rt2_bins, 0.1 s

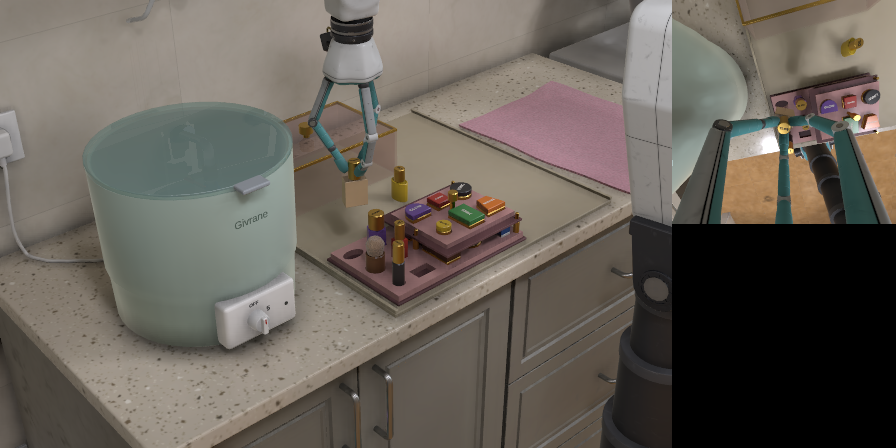R 496 47 177, 1 0 -100, -79 -61 -1, 13, tips 0 -13 199, 11 7 199, -11 6 199. Base. Camera -387 1062 879, 58 -63 -51, -75 -66 -4

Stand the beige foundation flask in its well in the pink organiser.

0 115 126 128 128 128 141 242 128 128 128 128 128 128 128 128 128 128 128 128
